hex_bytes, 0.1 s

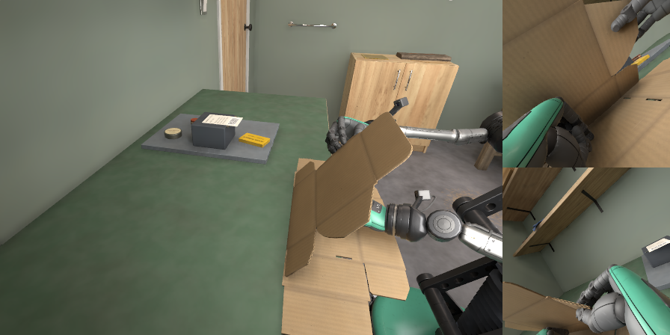R 230 295 620, -40 14 -90, -87 -37 33, 0, tips 15 35 125, 21 49 125, 4 52 125, -13 54 124, -28 53 110. L 167 415 482, -55 77 31, 67 64 -38, 0, tips 21 -44 80, 17 -49 125, 6 -43 74, -10 -40 66, -22 -39 60. Base. Camera 425, 1 51 86, 100 -2 0

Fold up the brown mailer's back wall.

800800800800800800FEA8008008008008008008008008008008008007FF80E802800800800800800800FFF800800800800800800800800800800800800800800800800800800
